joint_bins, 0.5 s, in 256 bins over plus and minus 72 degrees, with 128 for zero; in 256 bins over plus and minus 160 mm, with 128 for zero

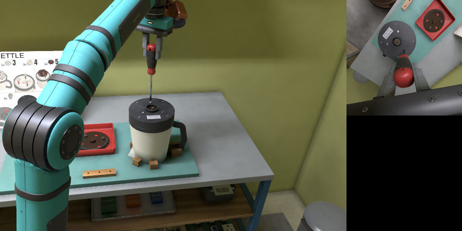R joints 56 8 65 0 106 3, 423 -530 397, 0 0 -100, 86 52 0, 31. Base. Camera -412 10 811, 67 -51 -54, -57 -82 7

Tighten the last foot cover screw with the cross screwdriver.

128 128 128 128 128 25 50 128 128 128
